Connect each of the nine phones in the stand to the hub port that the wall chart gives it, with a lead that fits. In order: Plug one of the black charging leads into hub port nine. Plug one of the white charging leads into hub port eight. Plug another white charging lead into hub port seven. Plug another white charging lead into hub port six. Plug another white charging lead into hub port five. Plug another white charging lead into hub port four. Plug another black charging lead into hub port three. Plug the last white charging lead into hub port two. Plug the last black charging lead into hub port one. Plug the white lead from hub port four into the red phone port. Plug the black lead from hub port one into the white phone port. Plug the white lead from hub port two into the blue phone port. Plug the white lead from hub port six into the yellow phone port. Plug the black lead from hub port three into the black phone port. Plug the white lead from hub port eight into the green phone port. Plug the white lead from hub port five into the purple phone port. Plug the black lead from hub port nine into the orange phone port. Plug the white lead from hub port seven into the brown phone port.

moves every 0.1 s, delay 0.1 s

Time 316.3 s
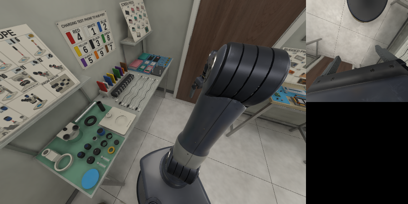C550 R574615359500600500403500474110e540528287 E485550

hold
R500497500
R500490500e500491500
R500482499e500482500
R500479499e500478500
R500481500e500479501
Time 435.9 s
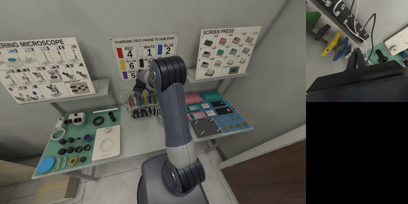C549 R470646388471596506477499403007e512544316 E488548

R483513531504499510500
R490514519501500504500
R496509508
R500504502
hold
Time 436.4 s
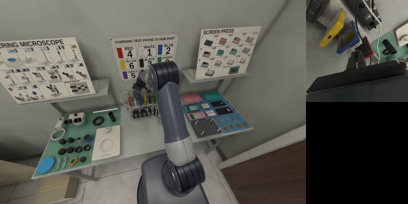C549 R463651400460591509478500402007e511553326 E488548

R501500499
hold
R501501499
R501506499
R501509499
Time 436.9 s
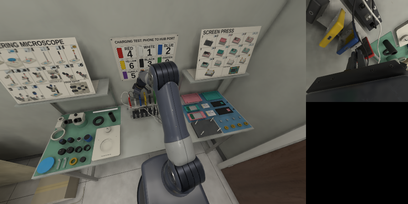C549 R463652400460591509478500403007e510554327 E488548

R501508499
R501506499
R501506499
R500506499
hold
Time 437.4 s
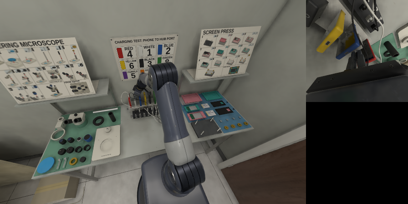C549 R463656400460591509478500403007e510555328 E488548

hold
R500505499
R500509499
R500512499
R500514499
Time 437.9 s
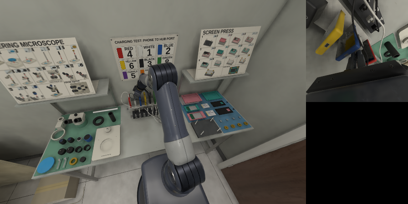C549 R463657400459591510478500403007e510556329 E488548

R500508499
R501504499
R500503499
hold
hold
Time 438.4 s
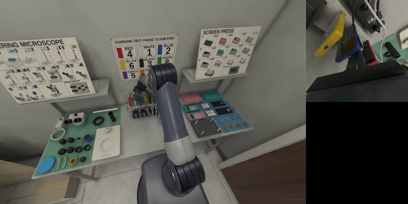C549 R463658400459591510478500403007e510556329 E488548

hold
R501503499500500500510
R501503499500500500509
hold
hold
R501492499
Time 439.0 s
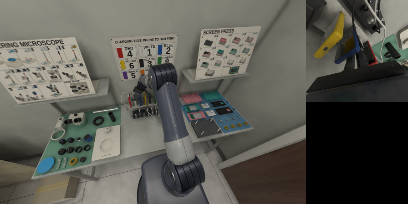C549 R463659400459591510478500403016e510557329 E488548

R503477499
R508468498500500498500
R514471496499500494500
R515480489498500490500
R513487480497501489500
